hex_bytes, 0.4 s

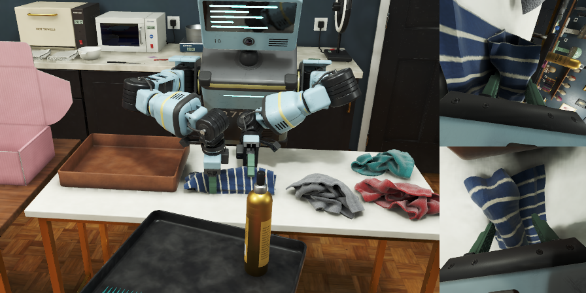R -13 653 1144, 2 97 23, 4 -23 97, 73. L 97 637 1133, -4 48 -88, -3 -88 -48, 43. Base. Camera 1477, 0 43 90, 100 -1 0

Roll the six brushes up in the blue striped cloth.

80A7E18048008008005F78008008008008008009F6800800800
